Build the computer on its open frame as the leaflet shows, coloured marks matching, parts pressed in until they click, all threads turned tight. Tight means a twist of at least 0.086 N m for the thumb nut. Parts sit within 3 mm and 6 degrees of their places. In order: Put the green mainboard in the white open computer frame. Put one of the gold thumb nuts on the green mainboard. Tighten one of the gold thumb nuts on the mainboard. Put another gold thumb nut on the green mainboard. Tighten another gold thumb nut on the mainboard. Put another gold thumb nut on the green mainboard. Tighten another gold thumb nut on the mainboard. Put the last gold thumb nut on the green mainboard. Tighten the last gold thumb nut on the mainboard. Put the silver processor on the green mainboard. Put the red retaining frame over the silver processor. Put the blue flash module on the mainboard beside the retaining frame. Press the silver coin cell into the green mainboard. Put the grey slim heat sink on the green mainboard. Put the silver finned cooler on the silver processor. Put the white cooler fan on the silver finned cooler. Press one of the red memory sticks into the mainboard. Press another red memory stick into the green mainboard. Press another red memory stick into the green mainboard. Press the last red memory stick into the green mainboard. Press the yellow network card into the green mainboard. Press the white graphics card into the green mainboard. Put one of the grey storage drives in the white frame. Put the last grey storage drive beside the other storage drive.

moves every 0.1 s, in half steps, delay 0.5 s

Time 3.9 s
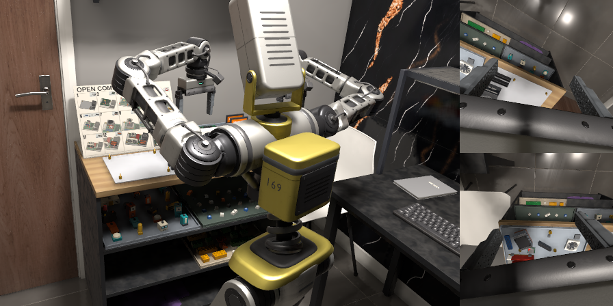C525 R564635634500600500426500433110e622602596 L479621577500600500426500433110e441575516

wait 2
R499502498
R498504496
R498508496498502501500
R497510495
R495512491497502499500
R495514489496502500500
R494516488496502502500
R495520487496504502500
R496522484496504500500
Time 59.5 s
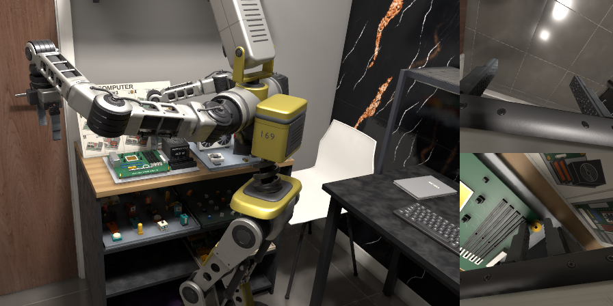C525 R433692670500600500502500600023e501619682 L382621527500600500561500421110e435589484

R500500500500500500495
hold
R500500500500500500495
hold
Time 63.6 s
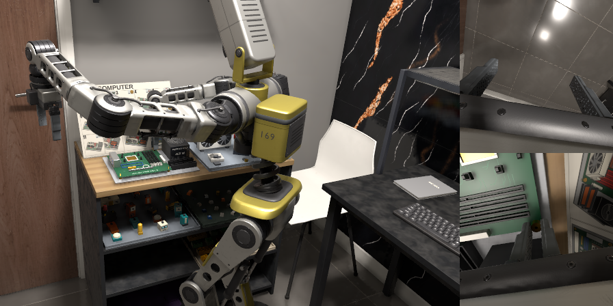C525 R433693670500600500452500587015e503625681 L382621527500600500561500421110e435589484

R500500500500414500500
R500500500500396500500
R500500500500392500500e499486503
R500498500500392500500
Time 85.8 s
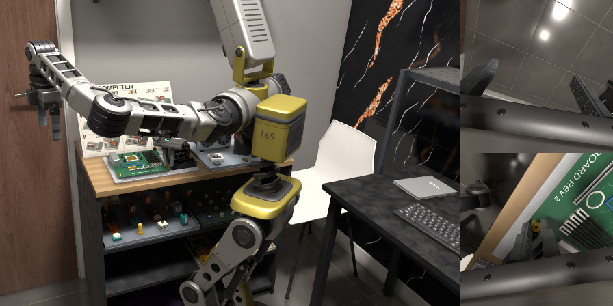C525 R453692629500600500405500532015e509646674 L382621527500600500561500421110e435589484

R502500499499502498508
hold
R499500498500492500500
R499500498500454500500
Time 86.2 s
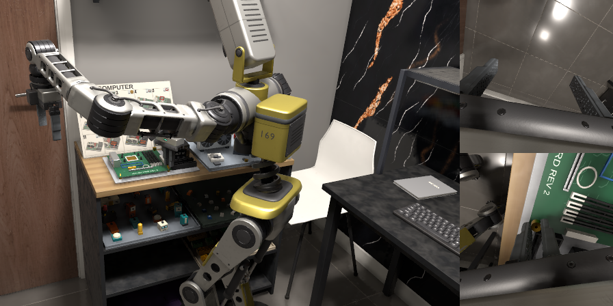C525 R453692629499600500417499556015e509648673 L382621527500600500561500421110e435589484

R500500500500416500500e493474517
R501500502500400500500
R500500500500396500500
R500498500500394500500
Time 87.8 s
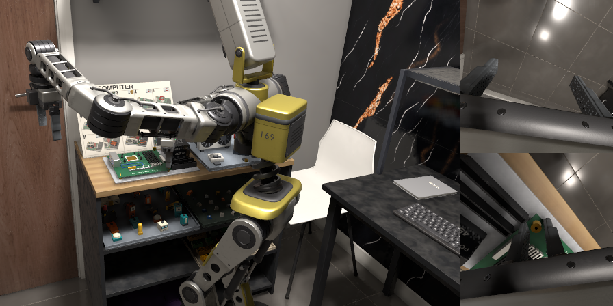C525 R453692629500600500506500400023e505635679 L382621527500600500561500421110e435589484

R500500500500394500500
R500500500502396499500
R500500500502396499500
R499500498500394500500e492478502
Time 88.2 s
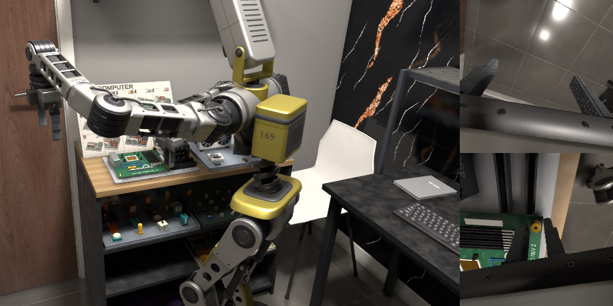C525 R453692629500600500576500435023e504630680 L382621527500600500561500421110e435589484

R500500500500394500500
R500500500500396500500
R500500500499396498500
R498500501500396500500
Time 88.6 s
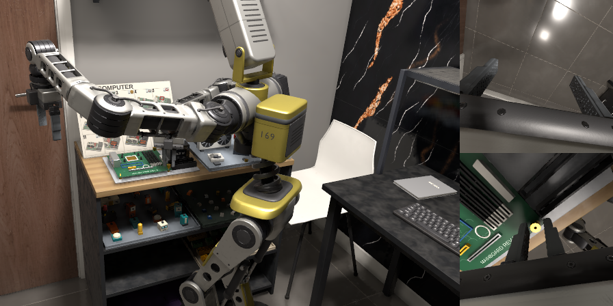C525 R453692629500600501600500509023e502627681 L382621527500600500561500421110e435589484

R500500500500396500500
R502500499500394500500e496484500
R500498500500394500500
R500500500500396500500
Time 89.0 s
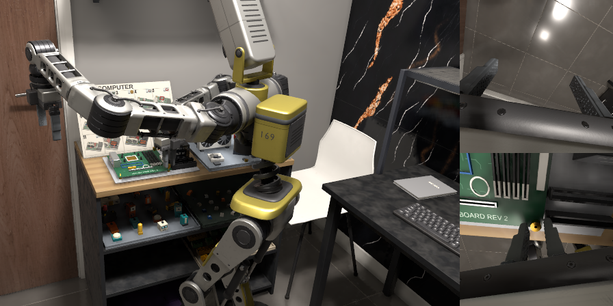C525 R453692629500600500570500571023e501623681 L382621527500600500561500421110e435589484

R500500500500402500500
R500500500500440500500
R500500500500480500500
hold
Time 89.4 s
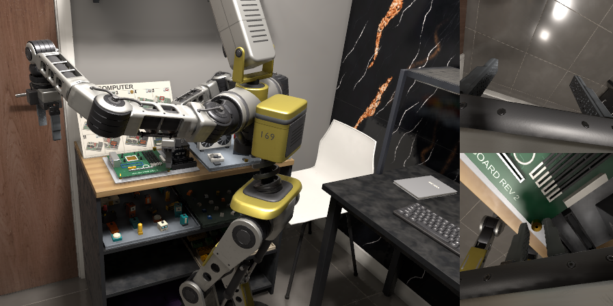C525 R453692629500600500498500600023e500620681 L382621527500600500561500421110e435589484

hold
R500500500500500500495
hold
hold
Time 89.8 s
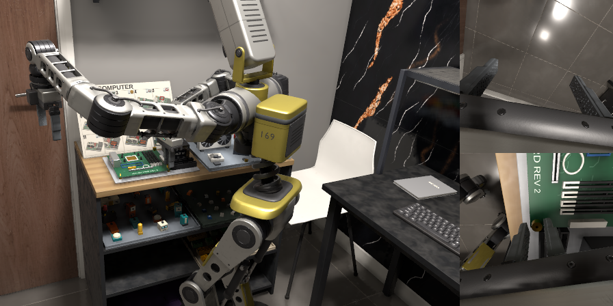C525 R453692629500600500437500577023e500618681 L382621527500600500561500421110e435589484

R500500500500500500495
hold
R502500499499500498495
hold
hold
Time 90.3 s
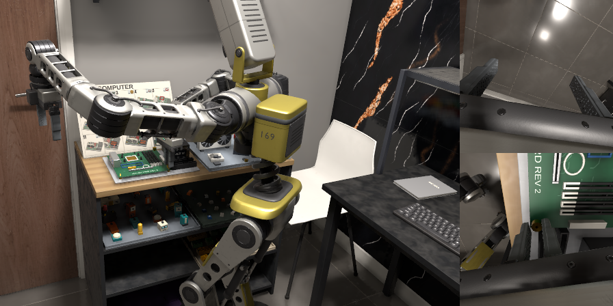C525 R453692629500600500436500577018e500618681 L382621527500600500561500421110e435589484

R502500499500508500500
R502500499500544500500e500500500
R502500499500584500500
R502500499500602500500
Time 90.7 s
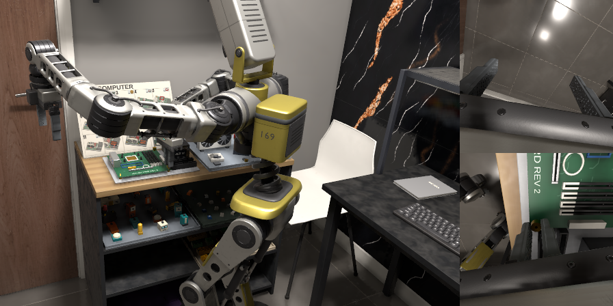C525 R453692629500600500436500577015e500618681 L382621527500600500561500421110e435589484

R502500499500606500500
R500500500500606500500
R500500500500606500500e503506501
R500500500500606500500
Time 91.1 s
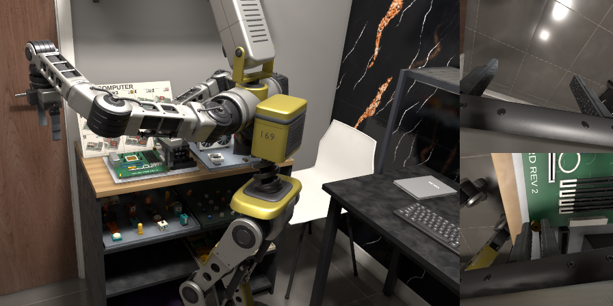C525 R453692629500600500442500581015e500618681 L382621527500600500561500421110e435589484

R500500500500606500500
R500500500500606500500
R500500500500604500500
R500500500500604500500
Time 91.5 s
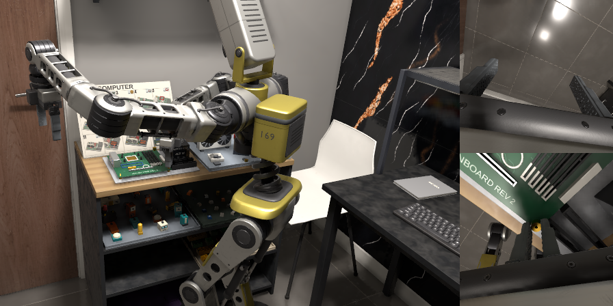C525 R453692629500600500513500599015e501621681 L382621527500600500561500421110e435589484

R503500501500606500500
R503500501500606500500e504512498
R503500501500604500500
R503500501500604500500
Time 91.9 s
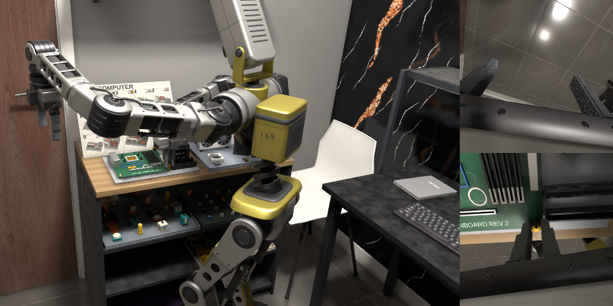C525 R453692629500600500586500551015e501624681 L382621527500600500561500421110e435589484

R503500501500606500500
R503500501500606500500
R502500499499604498500e505516497
R502500499499604498505
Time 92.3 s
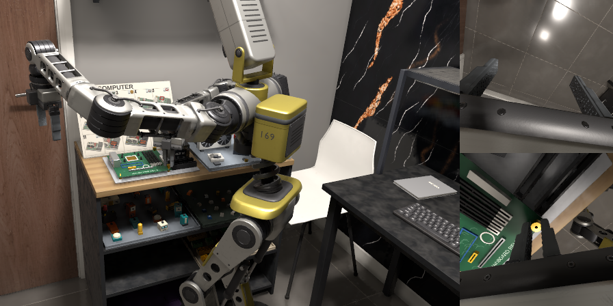C525 R453692629500600500596500473015e502627680 L382621527500600500561500421110e435589484

R502500499500606500500
R502500499500606500500
R502500499500604500500
R502500499500604500500e506516495
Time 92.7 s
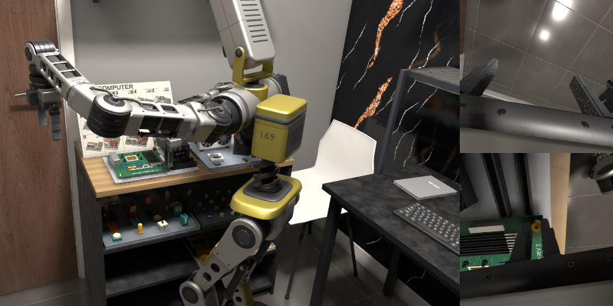C525 R453692629500600500548501412015e504632680 L382621527500600500561500421110e435589484

R502500499500604500500
R502500499500604500500
R502500499500606500500
R502500499500606500500
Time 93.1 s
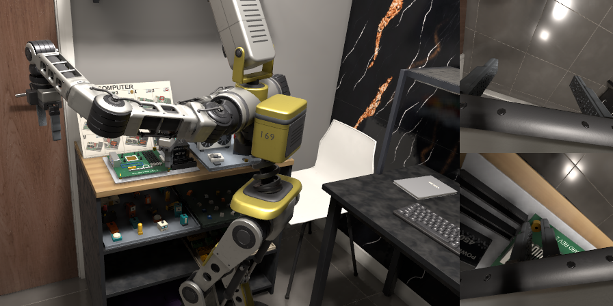C525 R453692629500600500470500405015e505636679 L382621527500600500561500421110e435589484

R502500499498604501500e509520491
R502500499498604501500
R503500501500598500500
R503500501500560500500
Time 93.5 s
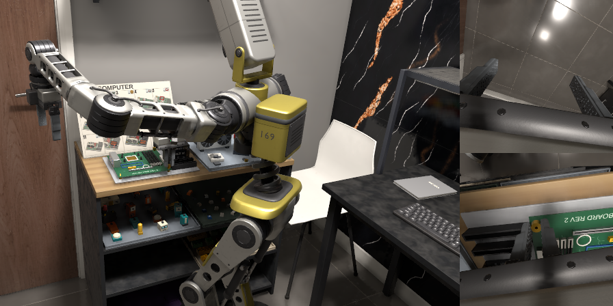C525 R453692629500600500411500454015e507641677 L382621527500600500561500421110e435589484

R503500501499520498500
hold
R502500499502500499500
hold
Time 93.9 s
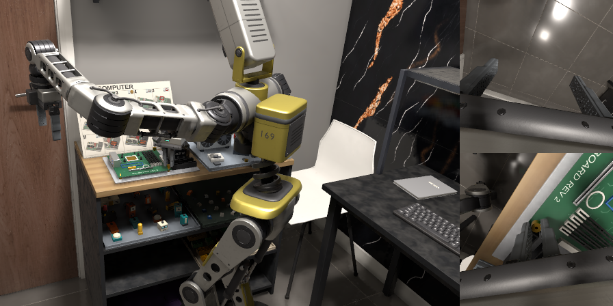C525 R453692629500600500405500532015e509646674 L382621527500600500561500421110e435589484

hold
R503500501499498498510
R503500501499498498508
hold
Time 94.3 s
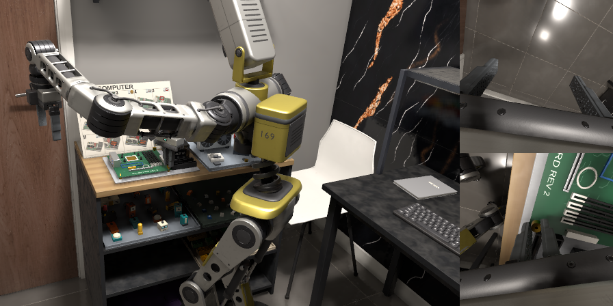C525 R452692629500600499418500557015e509648673 L382621527500600500561500421110e435589484

R499500498
R499500498500492500500
R500500500500456500500
R500500500500416500500e492474515
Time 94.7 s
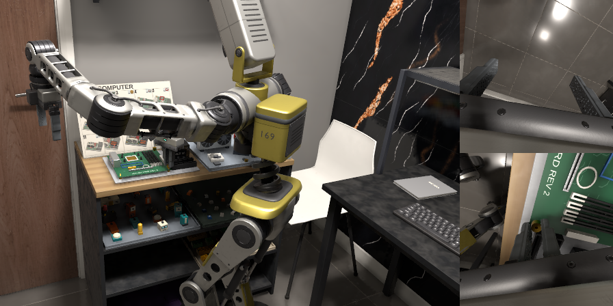C525 R453692629500600500418500557025e509648673 L382621527500600500561500421110e435589484

R500500500500398500500
R498500501500396500500
R500500500500396500500
R500498500500394500500
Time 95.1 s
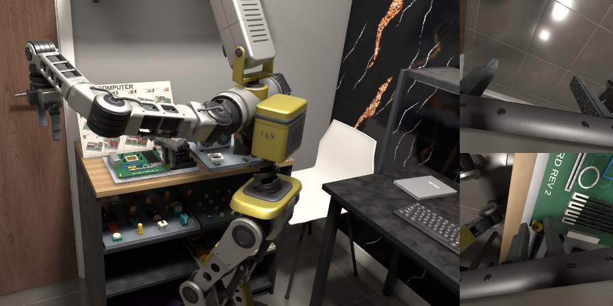C525 R453692629500600500416500555023e509648673 L382621527500600500561500421110e435589484

R500498500500394500500e493474513
R500500500500396500500
R500500500499396498500
R500500500499396498500
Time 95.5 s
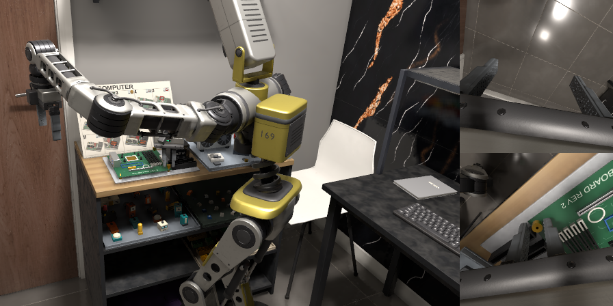C525 R453692629500600500401500487023e507643676 L382621527500600500561500421110e435589484

R500500500500396500500e493476508
R501500502500394500500
R501500502500394500500
R500500500500396500500
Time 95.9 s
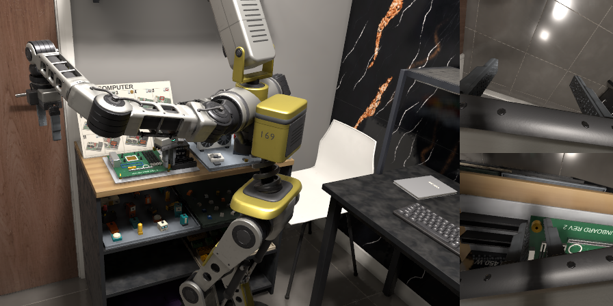C525 R453692629500600500440500420023e506638678 L382621527500600500561500421110e435589484

R499500498500396500500
R499500498500394500500e493478504
R500498500500394500500
R500498500500396500500
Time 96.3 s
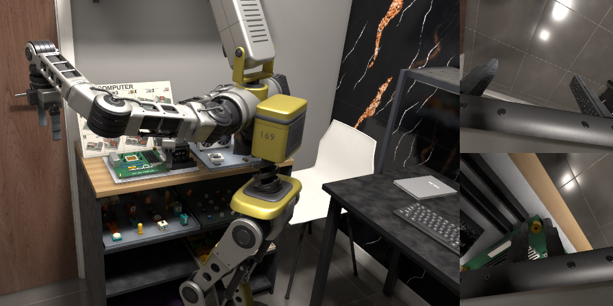C525 R453692629500600500516500401023e504633679 L382621527500600500561500421110e435589484

R500500500500396500500
R500500500500396500500
R500500500500396500500
R500500500500394500500e491478500
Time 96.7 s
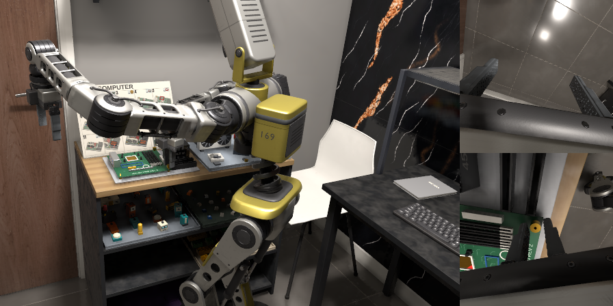C525 R453692629500600500576500435023e503629680 L382621527500600500561500421110e435589484

R500500500500394500500
R498500501500396500500
R500500500500396500500
R500500500500396500500
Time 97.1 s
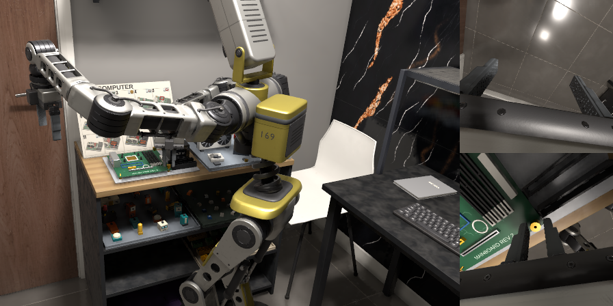C525 R453692629500600500598500519023e502625681 L382621527500600500561500421110e435589484

R500500500500394500500
R500500500500394500500e496484500
R500500500500396500500
R500498500500404500500
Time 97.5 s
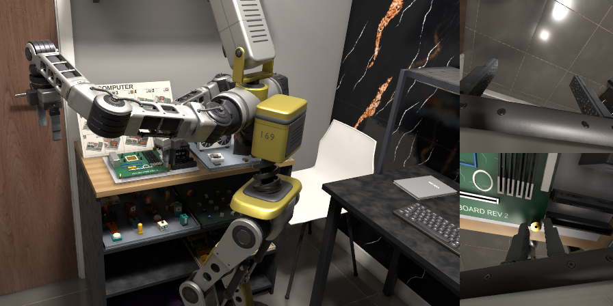C525 R453692629500600500555500584023e501622681 L382621527500600500561500421110e435589484

R500500500500440500500
R500500500500478500500
hold
hold
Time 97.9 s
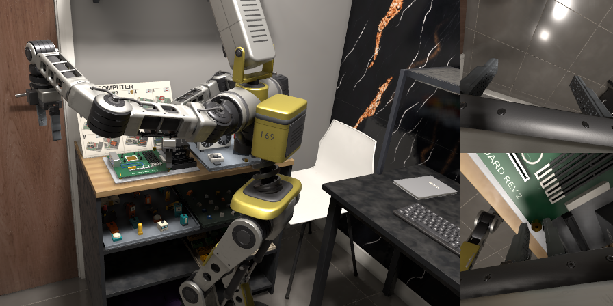C525 R453692629500600500478500598023e500619681 L382621527500600500561500421110e435589484

R500500500500502500495
hold
R500500500500500500500
R500500500500500500495
